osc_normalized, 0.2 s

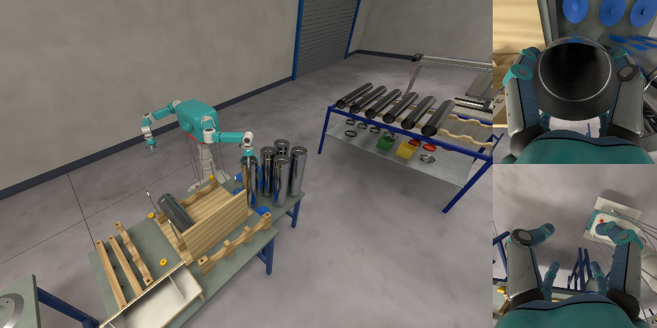R 452 -137 345, 0 0 -100, -87 49 0, 79, tips 0 -46 123, 47 0 123, 0 46 123, -47 0 123. L 55 787 489, 1 0 -100, -70 -71 0, 121, tips 0 67 124, 67 0 123, 0 -68 123, -67 0 123. Base. Camera 844 1689 1464, -50 -59 -64, -74 67 -4

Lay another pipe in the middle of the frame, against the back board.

[0.000, 0.000, 0.000, 0.000, 0.000, 0.000, -0.26, 0.000, 0.000, 0.000, 0.000, 0.000, 0.000, 0.000, 0.000, 0.000, 0.000, 0.000, 0.000, 0.007, -0.022, 0.171, 0.008, 0.009, -0.008, -0.69, 0.000, 0.000, 0.000, 0.000, 0.000, 0.000, 0.000, 0.000, 0.000, 0.000, 0.000, 0.000, 0.000, 0.000, 0.000]
